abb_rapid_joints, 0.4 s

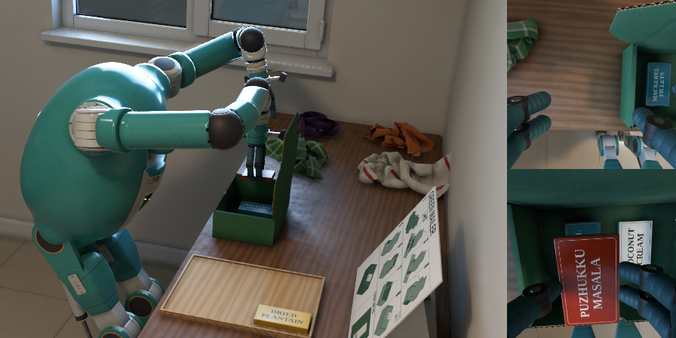R joints 117 33 -74 101 -86 91 3, 421 48 959, 9 -2 -100, 1 -100 2, 47, tips 0 -34 145, 12 30 146, -12 30 146. L joints 100 84 -45 132 -77 98 -16, 398 222 1054, 25 -1 -97, -1 -100 1, 72, tips 0 45 146, 12 -43 147, -12 -44 146. Torso joints 425. Base. Camera 771 -1723 1787, -18 89 -41, 97 23 7
T_ROB_R: MoveAbsJ [117.2,32.9,-74.2,101.1,-85.6,91.2,3.0], vmax, fine, tool0;
T_ROB_R: g_MoveTo 46.8;
T_ROB_R: Set_thumb [0.0,-33.7,145.2];
T_ROB_R: Set_index [11.5,30.1,146.4];
T_ROB_R: Set_middle [-11.5,30.2,146.2];
T_ROB_L: MoveAbsJ [100.2,84.4,-45.2,131.9,-77.2,98.5,-16.3], vmax, fine, tool0;
T_ROB_L: g_MoveTo 71.9;
T_ROB_L: Set_thumb [0.0,45.2,145.7];
T_ROB_L: Set_index [11.5,-43.5,146.7];
T_ROB_L: Set_middle [-11.5,-44.1,146.4];
Set_torso [424.8];
Set_base [0.0,0.0,0.0];

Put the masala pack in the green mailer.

T_ROB_R: MoveAbsJ [117.4,31.5,-74.2,99.7,-85.9,91.0,3.0], vmax, fine, tool0;
T_ROB_R: g_MoveTo 32.1;
T_ROB_R: Set_thumb [0.0,-18.7,141.5];
T_ROB_R: Set_index [11.5,20.4,144.4];
T_ROB_R: Set_middle [-11.5,19.9,144.0];
T_ROB_L: MoveAbsJ [100.0,84.6,-45.1,131.9,-77.2,98.3,-16.4], vmax, fine, tool0;
T_ROB_L: Set_thumb [0.0,45.4,145.7];
T_ROB_L: Set_index [11.5,-43.6,146.5];
T_ROB_L: Set_middle [-11.5,-43.8,146.4];
Set_base [0.1,0.0,0.0];
